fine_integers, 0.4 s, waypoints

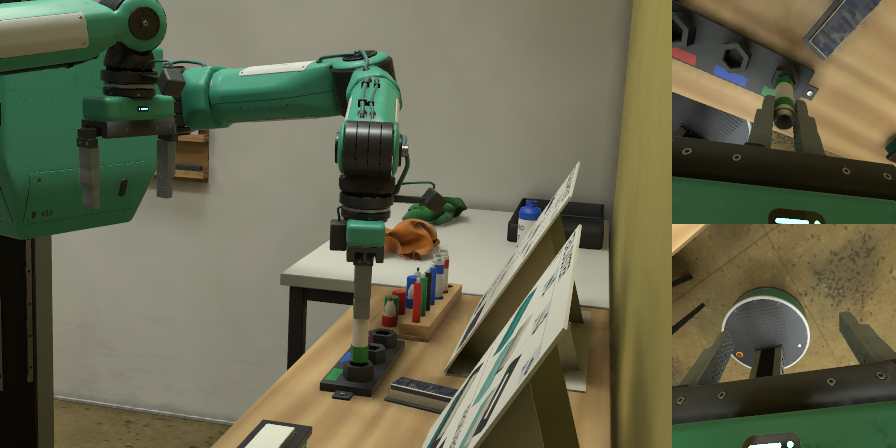R 458 -203 255, 0 0 -100, 0 -100 0, 110. L 677 2 110, -1 1 -100, 58 -81 -2, 20. Base. Camera 1360 -1026 453, -57 80 -19, 81 58 4
45845,-20252,25502,-31406,6,38,11000,67743,187,10997,-29772,-9532,70,1952,0,0,0

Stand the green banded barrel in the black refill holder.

45847,-20238,25504,-31413,6,46,11000,67846,132,8906,-29775,-9545,40,1364,-1,3,0
